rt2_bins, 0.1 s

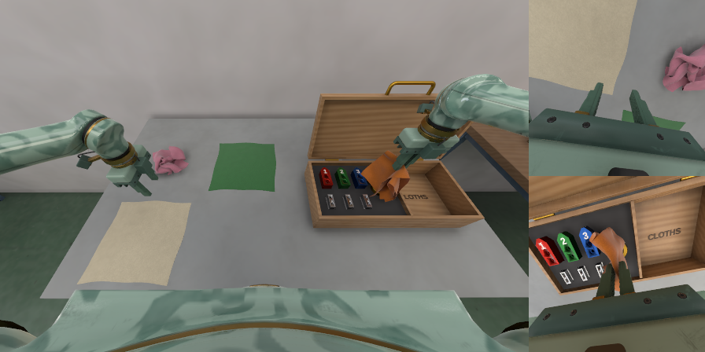R 448 -398 192, 0 0 -100, 1 -100 0, 9. L 418 356 132, 0 -1 -100, 100 0 0, 48. Base. Head 0 54. Camera 122 0 593, 58 0 -81, 0 -100 0

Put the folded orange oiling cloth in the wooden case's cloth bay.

0 128 119 122 128 128 128 243 128 128 128 128 128 128 143 128 128 128 128 128
